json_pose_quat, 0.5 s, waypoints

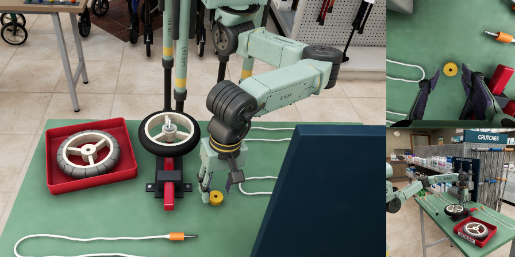R 740 -226 44, 0 0 -100, 0 -100 0, 49. Camera 1174 -445 670, -69 24 -68, 28 96 6
{"arm": {"position": [0.740, -0.226, 0.044], "rotation": [0.001, 1.000, 0.001, 0.000], "gripper": 0.049}}

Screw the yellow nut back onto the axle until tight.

{"arm": {"position": [0.740, -0.226, 0.024], "rotation": [0.001, 1.000, 0.000, 0.000]}}
